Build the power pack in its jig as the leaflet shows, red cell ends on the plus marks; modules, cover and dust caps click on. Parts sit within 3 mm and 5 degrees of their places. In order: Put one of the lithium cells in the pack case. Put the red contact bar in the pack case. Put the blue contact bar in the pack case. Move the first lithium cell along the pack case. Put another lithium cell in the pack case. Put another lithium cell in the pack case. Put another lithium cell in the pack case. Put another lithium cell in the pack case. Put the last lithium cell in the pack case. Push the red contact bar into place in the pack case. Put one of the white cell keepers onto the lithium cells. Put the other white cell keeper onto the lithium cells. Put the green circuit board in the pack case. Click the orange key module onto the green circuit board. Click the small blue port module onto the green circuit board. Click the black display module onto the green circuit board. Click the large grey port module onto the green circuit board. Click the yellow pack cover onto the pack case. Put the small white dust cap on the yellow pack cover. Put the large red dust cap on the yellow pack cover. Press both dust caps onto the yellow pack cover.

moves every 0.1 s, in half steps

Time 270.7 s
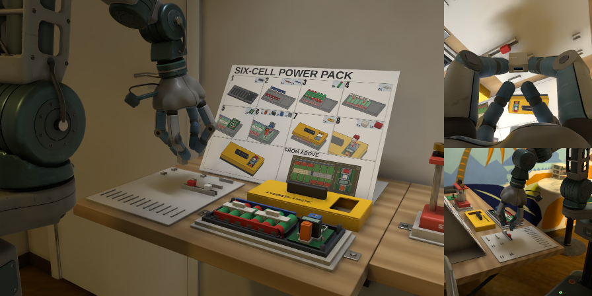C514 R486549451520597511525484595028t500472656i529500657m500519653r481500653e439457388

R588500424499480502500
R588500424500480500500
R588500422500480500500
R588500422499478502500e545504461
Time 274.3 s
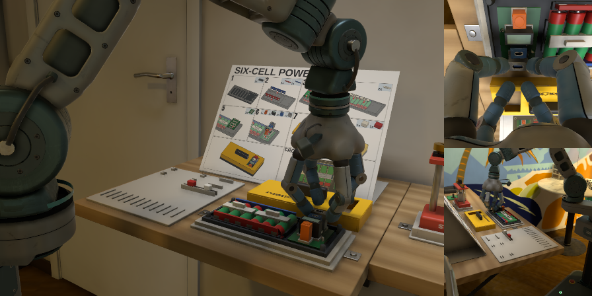C514 R544559401507599512478489597028t500472656i528500656m500519653r481500653e478468369

R502502509484498510500
R501504504
R503504503498500499500
R504504507
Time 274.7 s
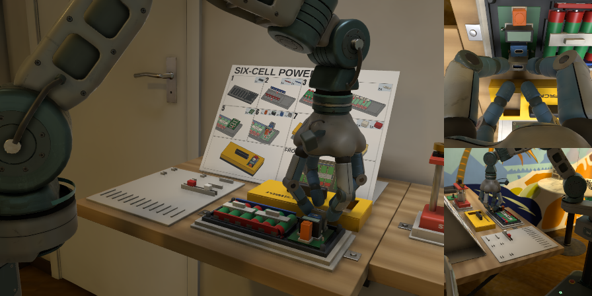C514 R544560402503600505477496597028t500472656i528500656m500519653r481500653e480470373

R501502504508500494500
R497500497516500490500i490500496
R494502492516500490500
R495506494512500493500
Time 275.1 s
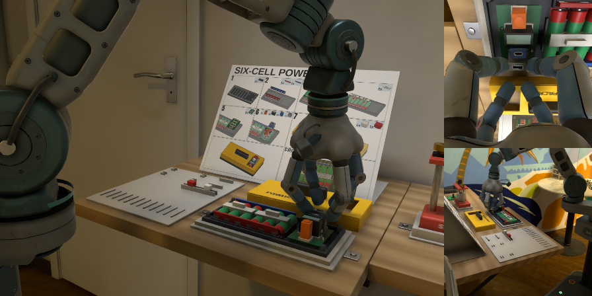C514 R544560402508599513477490597028t500472656i528500656m500519653r481500653e477467369

hold
hold
hold
hold
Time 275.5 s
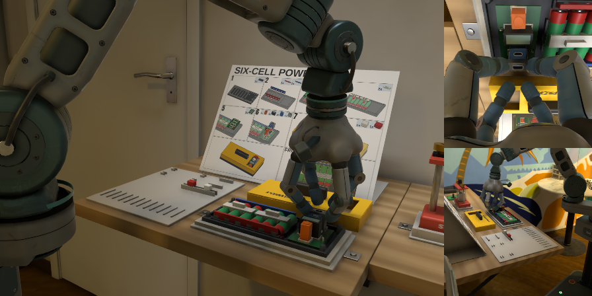C514 R543560401509598515477487596028t500472656i528500656m500519653r481500653e476467367

R502490501
R502476501
R499468502502500499500
R498470499
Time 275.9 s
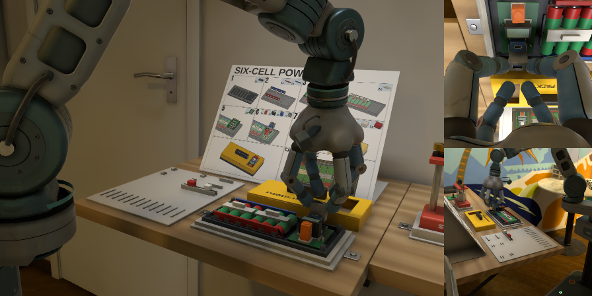C514 R543555402509598516477486596028t500472657i528500656m500519653r481500653e475466367

R500480500
R500494500502500501500
hold
Ri490499496
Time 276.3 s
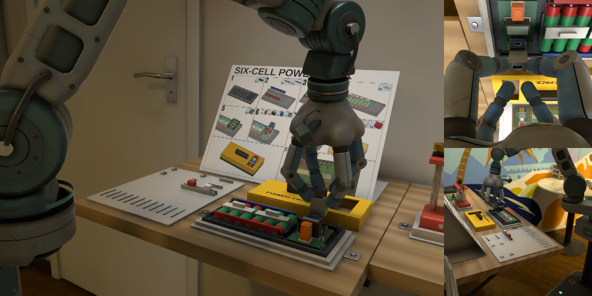C514 R543553402509598517477486596028t500472657i528500656m500519653r481500653e474465366

R500502500i490499496
R500512500499498498500i490499496
R500524500494496498500i490499496
R501528502486496506500i490498496
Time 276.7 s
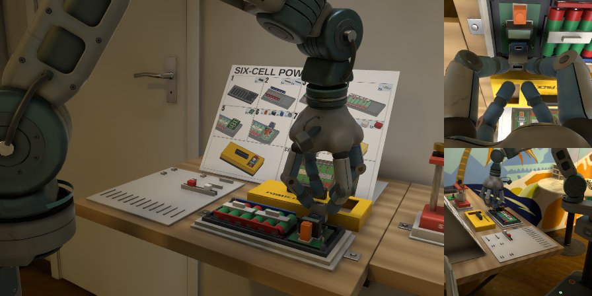C514 R543557401509599514475488596028t500472657i528500656m500519653r481500653e475466367

R503526505479498513500i490498496
R501518504483500509500i490498496
R499510502i490498496
R501504504i490498496
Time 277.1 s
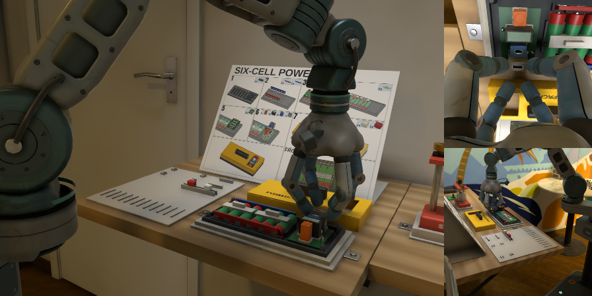C514 R544560402504600505475496597028t500472657i528500656m500519653r481500653e479469373

R504504507502500499500i490498496
R503502503508500494500i490498496
R497500495516500490500i490498497
R494500494516500490500i491498497
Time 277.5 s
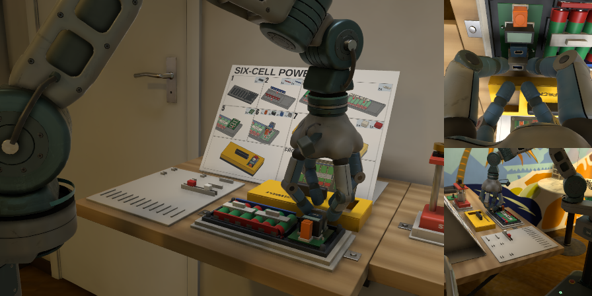C514 R544560402508599512475491596028t500472656i528500656m500519653r481500653e477468370

R495504496512500493500i491498497
Ri490498496
Ri490498496
Ri490498496
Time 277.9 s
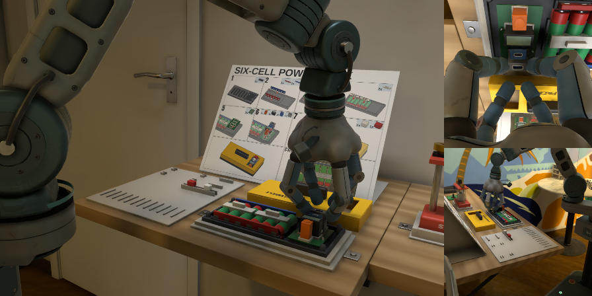C514 R543560402510598515475488596028t500472656i528500656m500519653r481500653e476466368

Ri491498496
R500502500i491497497
R500490500i491497497
R500476500502500499500i491497497
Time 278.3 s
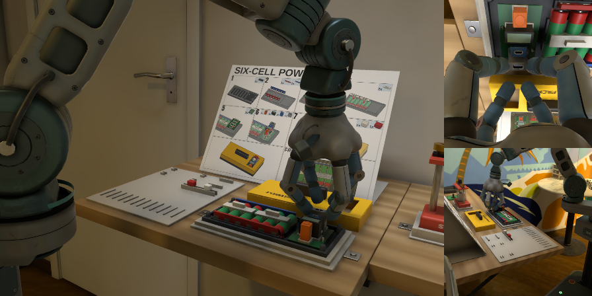C514 R543559402510598515474488596028t500472656i528500656m500519653r481500653e475466367

R500468500i490497496
R501470498504500499500i490497496
R500482500i490497496
Ri490497496
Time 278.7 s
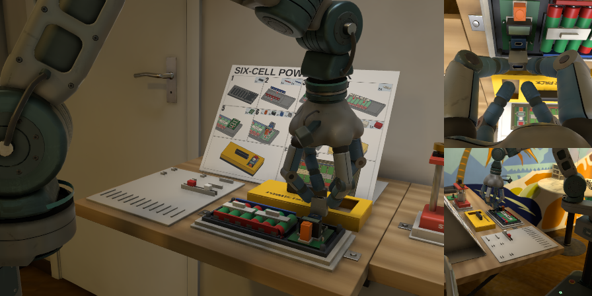C514 R543553402511598517474486596028t500472656i528500656m500519653r481500653e473465366

Ri490497496
Ri490497496
R500502500i490497496
R500512500i490497496
R500524500503502497500i490497496
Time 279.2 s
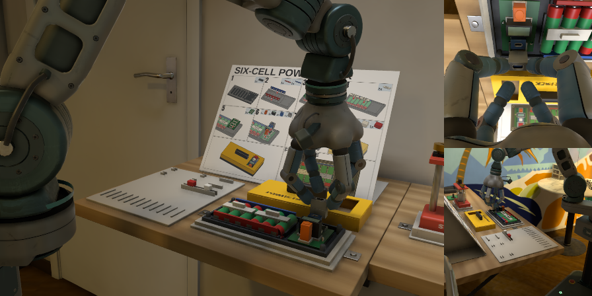C514 R543554402511598518474486596028t500472656i528500656m500519653r481500653e474465366

R499524498513502491500i490497496
R497516495521500487500i490497496
R497508495516500490500i490497496
R497508497i490497496
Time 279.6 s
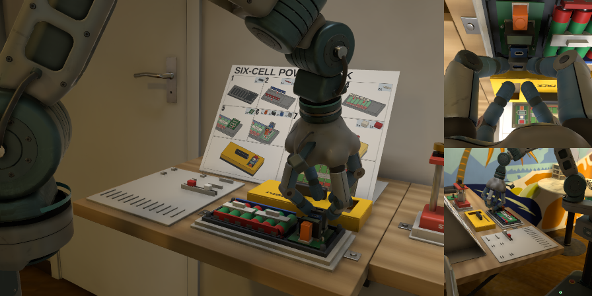C514 R543558401518594528474478594028t500472656i528500656m500519653r481500653e472464362

R497506497i490497496
R495504494i491497497
R498504499493500504500i491497497
R503506505484500510500i491497497
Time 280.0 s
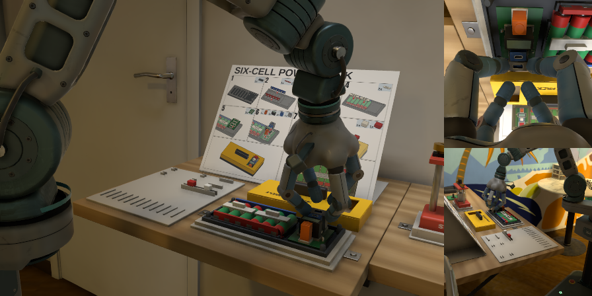C514 R543559400517595526474479594028t500472656i528500656m500519653r481500653e472464362

R505508510484500510500i490497496
R504510507489500507500i491497496
Ri491497497
Ri491497497
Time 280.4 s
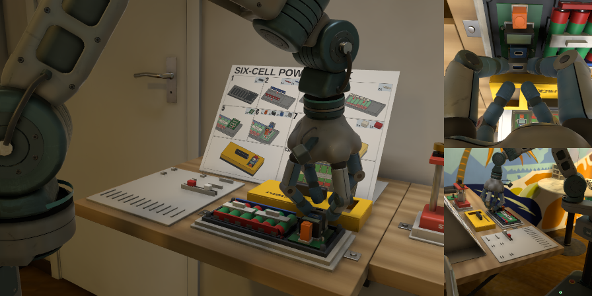C514 R544559402512598518475485596028t500472656i528500656m500519653r481500653e475466366

Ri491497497
Ri491497497
R499504502i491497497
R500494500499498502500i491497497
R500480500499498504500i491497497
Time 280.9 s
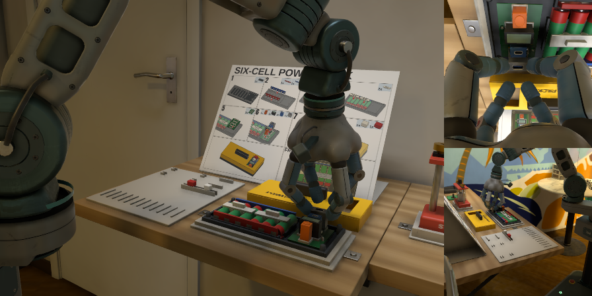C514 R543559402511598518475486596028t500472656i528500656m500519653r481500653e475466366

R500472500497498503500i491497497
R498470499497498503500t500506498i490497497
R500482500i490497497
Ri490497496
